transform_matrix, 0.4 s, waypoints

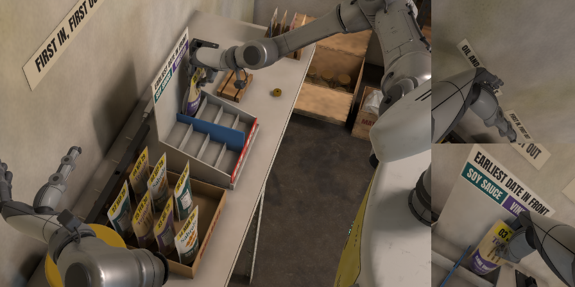R 627 -532 209, 37 0 -93, 93 0 37, 1, tips 16 37 135, 26 54 136, 7 54 136, -12 53 132. L 621 91 639, 43 -90 2, -88 -42 24, 104, tips 9 10 133, 25 -112 135, 7 -113 135, -11 -113 131. Base. Camera 199 435 1294, 21 -57 -79, -94 -35 0
right matrix: -0.005 0.927 0.374 0.627 1.000 0.005 0.001 -0.532 -0.001 0.374 -0.927 0.209; gripper: 0.001; thumb: 0.016 0.037 0.135; index: 0.026 0.054 0.136; middle: 0.007 0.054 0.136; ring: -0.012 0.053 0.132
left matrix: 0.211 -0.876 0.433 0.621 0.124 -0.416 -0.901 0.091 0.970 0.243 0.021 0.639; gripper: 0.104; thumb: 0.009 0.010 0.133; index: 0.025 -0.112 0.135; middle: 0.007 -0.113 0.135; ring: -0.011 -0.113 0.131
base: 0.000 0.000 0.000

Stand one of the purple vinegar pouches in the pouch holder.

right matrix: -0.006 0.927 0.375 0.620 1.000 0.005 0.003 -0.532 0.000 0.375 -0.927 0.211; gripper: 0.029; thumb: 0.015 0.027 0.134; index: 0.025 0.074 0.135; middle: 0.007 0.075 0.135; ring: -0.012 0.069 0.131
left matrix: 0.209 -0.877 0.433 0.620 0.125 -0.416 -0.901 0.091 0.970 0.243 0.022 0.640
